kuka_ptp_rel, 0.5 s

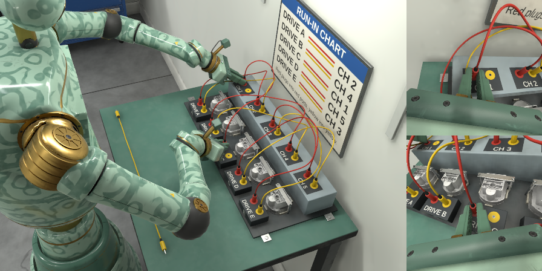R joints 57 23 -90 97 16 -60 -91, 521 8 53, 71 38 -59, 47 -88 0, 11. L joints 63 39 -77 74 39 -32 -126, 686 238 96, 78 -21 -58, -26 -97 0, 11. Torso joints 357. Base. Camera 124 -855 1052, 25 66 -71, 94 -35 0

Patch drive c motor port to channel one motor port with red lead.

R: PTP_REL {A1 0.14, A2 -0.09, A3 -0.03, A4 -0.18, A5 0.36, A6 0.01, A7 -0.14}
R: GRIP(26.0)
L: PTP_REL {A1 -0.07, A2 -0.19, A3 -0.05, A4 -0.48, A5 -0.10, A6 0.55, A7 -0.20}
L: GRIP(26.0)
